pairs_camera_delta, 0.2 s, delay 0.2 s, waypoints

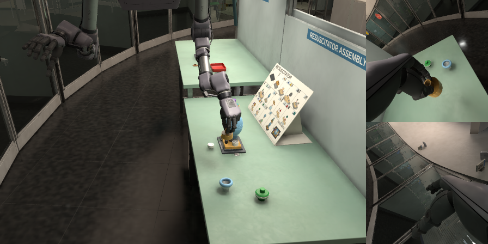R -448 -182 1056, -24 91 -34, 16 -30 -94, 96, tips 15 -12 123, 26 105 124, 5 106 125, -16 106 122, -40 102 103. L 199 33 1475, 2 89 46, -39 -41 82, 13, tips 15 -32 124, 22 -60 126, 5 -60 125, -12 -42 56, -28 -40 51. Base. Camera 916, -2 -89 -45

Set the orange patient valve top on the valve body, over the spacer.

R: position x=+0 y=+0 z=+0 rotation rx=+0.3 ry=+0.0 rz=+0.1 | L: position x=+9 y=-25 z=-10 rotation rx=-0.2 ry=-8.1 rz=-4.2 grip=-13 thumb thumb_x=+3 thumb_y=-23 thumb_z=-9 index index_x=-1 index_y=+14 index_z=-5 middle middle_x=+0 middle_y=+9 middle_z=-4 ring ring_x=+0 ring_y=+1 ring_z=+0 little little_x=+0 little_y=+0 little_z=+0 | base forward=+0 left=+0 turn_left=+0.0
